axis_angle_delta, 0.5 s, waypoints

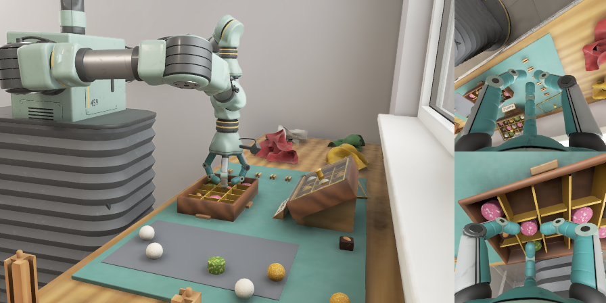R 434 57 43, 0 0 -100, -77 -64 0, 36, tips 0 -26 132, 22 13 133, -22 13 132. L 362 347 230, 1 0 -100, 8 100 0, 15, tips 0 15 147, 14 -8 147, -13 -8 147. Base. Camera 676 -999 384, -22 95 -22, 97 23 4

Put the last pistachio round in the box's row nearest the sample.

right position: 0.8 -4.7 2.0; rotation: -0.07 0.04 1.00 1.5; gripper: 4.4; thumb: 0.0 -0.3 0.0; index: 0.3 0.1 0.0; middle: -0.4 0.2 0.0
left position: 0.0 0.0 0.0; gripper: 1.5; thumb: 0.0 0.1 0.0; index: -0.1 0.1 0.0; middle: 0.1 0.1 0.0
base: 0.0 0.0 0.0
